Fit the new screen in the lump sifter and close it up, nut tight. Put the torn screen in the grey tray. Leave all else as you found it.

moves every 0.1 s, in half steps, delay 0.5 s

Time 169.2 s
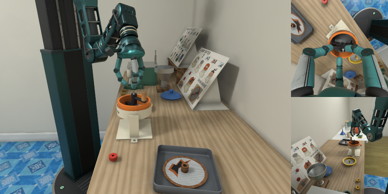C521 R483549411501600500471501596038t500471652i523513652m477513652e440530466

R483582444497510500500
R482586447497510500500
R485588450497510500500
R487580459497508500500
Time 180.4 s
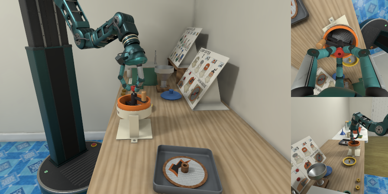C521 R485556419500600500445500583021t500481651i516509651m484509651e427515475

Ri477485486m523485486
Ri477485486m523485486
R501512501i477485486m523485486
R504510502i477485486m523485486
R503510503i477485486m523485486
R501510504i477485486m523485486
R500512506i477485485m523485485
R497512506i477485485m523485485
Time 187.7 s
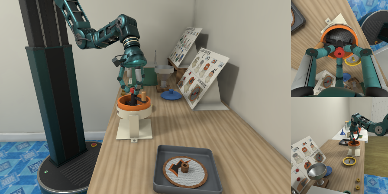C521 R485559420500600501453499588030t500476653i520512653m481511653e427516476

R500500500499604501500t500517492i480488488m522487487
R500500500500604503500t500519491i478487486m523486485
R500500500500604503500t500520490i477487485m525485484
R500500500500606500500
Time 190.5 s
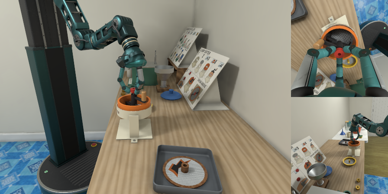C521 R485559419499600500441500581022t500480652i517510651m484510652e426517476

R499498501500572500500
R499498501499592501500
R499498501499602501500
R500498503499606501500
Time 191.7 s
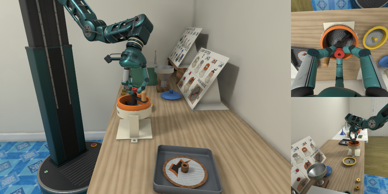C521 R485559419500600500558500581021t500481651i516509651m484509651e441504471

R501498501501430501500t500498500i501501500m499501500
R501500501500408500500t500495500i504502500m496502500
R499502501499398499500t500495500i505503500m495503500
R497500500499394499500t500496501i505503501
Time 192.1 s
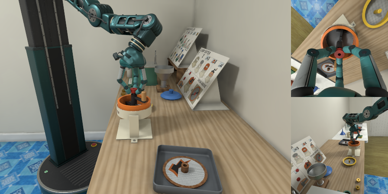C521 R485559419500600500594500534023t500480652i517510651m483510651e449490464

R499500499500394500500m497502501
R499500499500396500500t500501501i499500501m501499501
R499500501500396500500t500505500i497498501m503498501
R499500501500398500500t500506500m504498500
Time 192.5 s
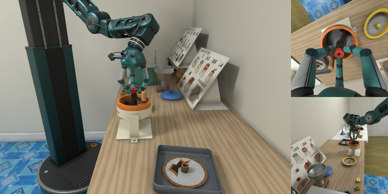C521 R485559420499600501572500570029t500476652i519511651m481511652e444500469

R499500499499418499500t500506500i496498500m505497500
R499500499500444497500t500501499i498499499m502499499
R500500500501488499500t500506497i492495496m508495496
R500502500500532500500t500513494i484491492m516491492
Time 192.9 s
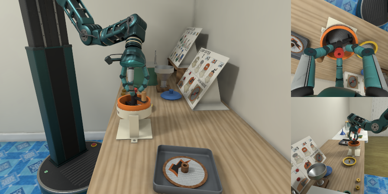C521 R485559419499600501503499600038t500473653i524514652m476514652e433512475

R500500500500570500500t500518491i478488487m521488487
R499500501500594500500
R500500500500604503500t500518491i479488487m521488487
R501500501500606503500t500519490i478487486m522487486
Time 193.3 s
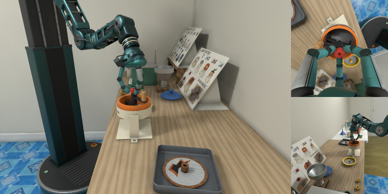C521 R485559419500600500446500584027t500478653i520511653m481511653e426516476

R500498500499604501500
R500498500499604501500
R500498500500604500500
R499498501500600500500t500514493i483490490m517490490
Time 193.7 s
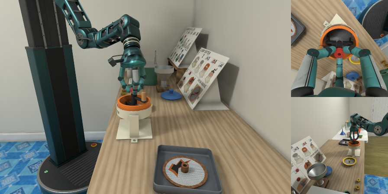C521 R485559419500600501486499599021t500480651i516509651m484509651e430514476

R499498501500584500500t500505498i494496497m506496497
R499498501501558501500t500499500i501500500m499500500
R499498501501512501500t500499500
R499500501500468500500t500498500i501501500m499501500
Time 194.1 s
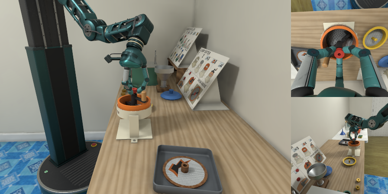C521 R485559419500600500558500581021t500481651i516509650m484509651e441504471

R501500501500430500500t500498500i501501500m499501500
R501500501500406500500t500496500i503502500m497502500
R500500500500396500500
R497500500500394500500
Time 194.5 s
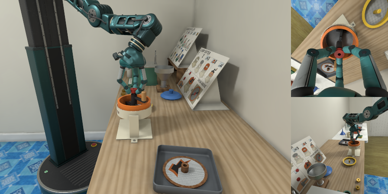C521 R485559419500600500594500534023t500480651i517510651m483510651e449490464

R497500500500396500500t500498500i503502500m498501500
R497502500501396499500t500501501i500500501m500500501
R499500499500396497500t500503501i498499501m502499501
R500500500499400499500i498499501
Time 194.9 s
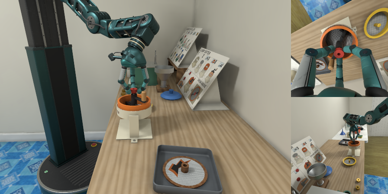C521 R485559420499600501572500570028t500477652i519511651m481511651e444500469

R499500499499418499500t500505500i497498500m503498500
R499500499500444500500t500502500i499499500m501499500
R500500500500488500500t500506497i493496497m507496497
R499502501500532500500t500513494i485491492m516491492
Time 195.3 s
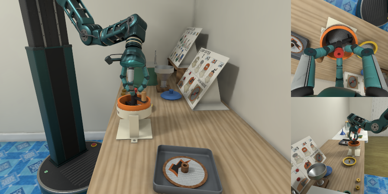C521 R485559420499600501503499600034t500474652i522513651m478513651e433512475

R499502501500570500500t500520490i476486486m524486486
R500500503500594500500t500520490i477486486m524486485
R500500503500604500500
R501500501500606500500
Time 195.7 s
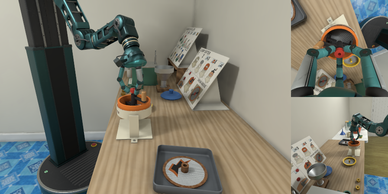C521 R485559419499600500446500584027t500478653i519511652m481511652e427516476

R500500500500604503500
R501498501500604503500
R501498501500604503500
R500500500500602500500t500515493i483490490m517490490
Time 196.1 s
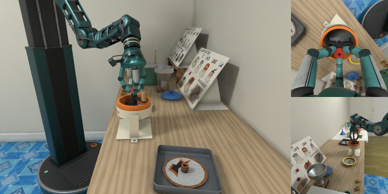C521 R485559419500600500485499599021t500480651i516509651m484509651e431514476

R499498501500584500500t500505498i494496497m506496497
R499498501500562500500t500499500i501500500m499500500
R500498500501532501500t500499500
R500500500501512501500t500498500i501501500m499501500
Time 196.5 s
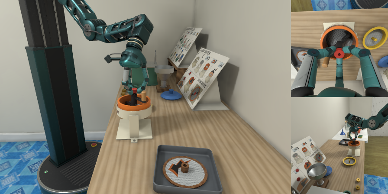C521 R485559419500600500550500587021t500481651i516509651m484509651e441504471

R500500500500502500500t500498500i502501500m499501500
Rt500495500i504503500m496502500
Rt500495500i505503500m495503500
Ri505503501
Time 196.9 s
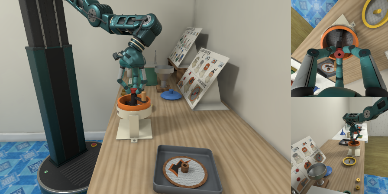C521 R485559419500600500594500533023t500480652i517510651m482510651e449490464

R500500500500496500500t500498500
R500500500500478500500i502501501m498501501
R500500500500456500500t500499501
R500500500500428500500m498501501
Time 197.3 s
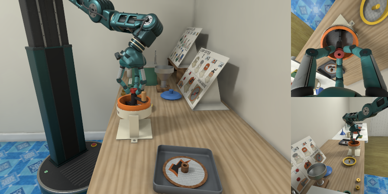C521 R485559420500600500596500528029t500477652i519511651m480511652e450487462

R501500501500408500500
R499500501500398500500
R497500500500396500500
R497500500500396500500
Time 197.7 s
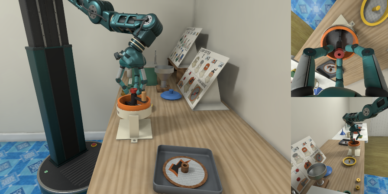C521 R485559419500600500594500534037t500473652i524514652m477513651e449489464

R499502501500396500500t500504499i498499500m502499500
R499502501500394500500t500506499i496498500m504498500
R499500499501398499500t500506500
R499498499500418497500t500504500i496498500m504498500
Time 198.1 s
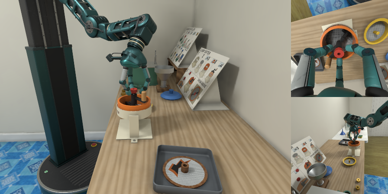C521 R485559420500600501557500582039t500472653i524514652m475514652e441504471

R499500499499444499500t500504500i496498500m504498500
R500502500500488500500t500501500i496498500m504498500
R500502500500532500500t500505498i495497498m505497498
R500500503500570500500t500512495i487492493m514492493
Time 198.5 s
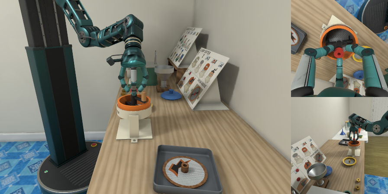C521 R485559420499600500483499599035t500475652i523513652m477513652e431514476

R500500503500594500500t500518491i479488487m521488487
R501500501500604500500t500519490i480488487m521488487
R501500501501606501500t500520489i478487485m522487485
R501498501500606503500i478487486m522487486
